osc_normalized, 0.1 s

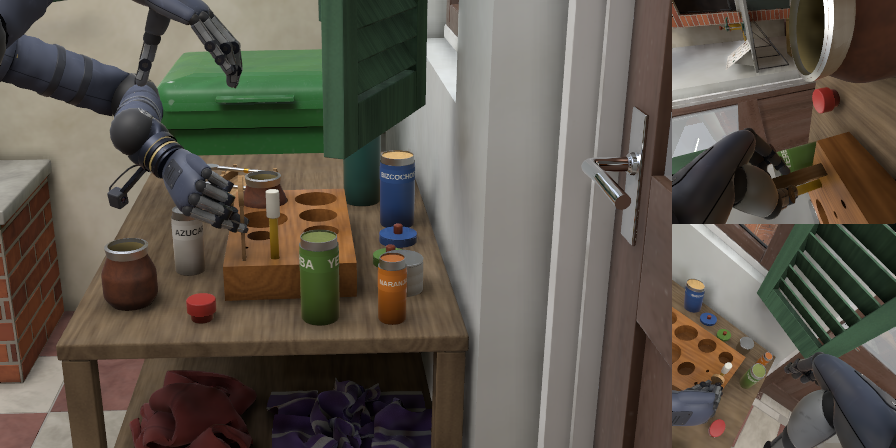R 495 -119 1082, 0 0 -100, 100 0 0, 96, tips 15 -12 123, 21 106 124, 4 106 125, -13 107 122, -28 104 102. L 544 -27 845, 85 3 -53, -4 100 -1, 4, tips 15 -33 125, 15 -61 125, 7 -45 64, -10 -42 58, -22 -40 52. Base. Camera 660 -1322 1321, 2 94 -35, 100 -3 -1

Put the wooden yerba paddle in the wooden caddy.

[0.000, 0.000, 0.000, 0.000, 0.000, 0.000, -1.00, 0.000, 0.000, 0.000, 0.000, 0.000, 0.000, 0.000, 0.000, 0.000, 0.000, 0.000, 0.000, 0.000, 0.000, 0.000, -0.002, 0.002, -0.028, 0.000, 0.000, 0.000, 1.00, 0.000, 0.000, 0.000, 0.000, 0.000, 0.000, 0.000, 0.000, 0.000, 0.000, 0.000, 0.000, 0.000, 0.000, 0.000, 0.000, 0.000, 0.000]
